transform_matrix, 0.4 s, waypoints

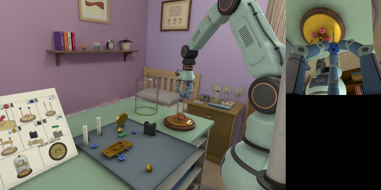R 442 -225 1021, 0 1 -100, -74 -67 -1, 20, tips 0 -17 147, 16 9 146, -16 9 147. Base. Camera -68 681 1298, 66 -70 -27, -72 -69 3
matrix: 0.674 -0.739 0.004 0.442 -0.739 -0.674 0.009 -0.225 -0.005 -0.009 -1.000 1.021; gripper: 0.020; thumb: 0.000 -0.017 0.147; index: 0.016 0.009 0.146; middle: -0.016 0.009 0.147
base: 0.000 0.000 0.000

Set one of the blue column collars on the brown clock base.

matrix: 0.674 -0.739 0.005 0.442 -0.739 -0.674 0.009 -0.225 -0.003 -0.010 -1.000 0.981; gripper: 0.006; thumb: 0.000 -0.011 0.144; index: 0.009 0.006 0.143; middle: -0.007 0.003 0.143
